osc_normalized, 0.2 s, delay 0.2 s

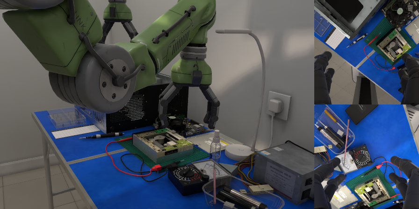R 349 -295 204, 1 4 -100, -32 95 3, 94, tips 18 -57 147, 18 53 147, -18 53 147, -18 -53 147. L 628 2 340, 0 0 -100, 0 -100 0, 126, tips 18 74 147, 18 -74 147, -18 -74 147, -18 74 147. Camera -286 -394 428, 93 25 -28, 27 -96 2

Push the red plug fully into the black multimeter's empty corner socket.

[0.032, 0.059, -0.037, 0.028, -0.013, 0.283, -0.03, 0.000, 0.031, -0.001, 0.000, -0.051, -0.001, 0.000, -0.051, -0.001, 0.000, 0.051, -0.001, -0.082, 0.120, -0.016, 0.000, 0.000, 0.000, -1.00, 0.000, 0.000, 0.000, 0.000, 0.000, 0.000, 0.000, 0.000, 0.000, 0.000, 0.000, 0.000]
